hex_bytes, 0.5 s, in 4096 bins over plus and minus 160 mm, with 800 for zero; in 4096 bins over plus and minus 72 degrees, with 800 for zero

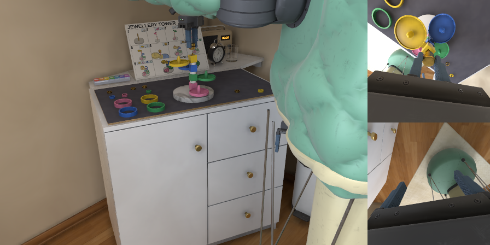R 406 673 1139, -8 98 -16, 90 0 -44, 110. L 24 294 1396, 0 100 0, 65 0 76, 26. Camera 1329, -1 42 91, 100 3 0

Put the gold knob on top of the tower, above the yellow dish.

8057FA8048008008000007F87F587680B8007F9D24
